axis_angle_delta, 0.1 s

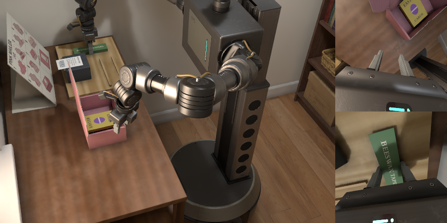R 491 -528 817, 1 0 -100, -3 -100 0, 49. L 518 218 982, 8 -25 -96, -82 -57 8, 44. Base. Camera 750 1309 2096, -26 -68 -69, -94 34 2

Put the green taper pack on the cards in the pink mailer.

right position: 0.0 0.0 0.7; gripper: 3.7
left position: 0.0 0.0 0.0
base: 0.0 0.0 0.0
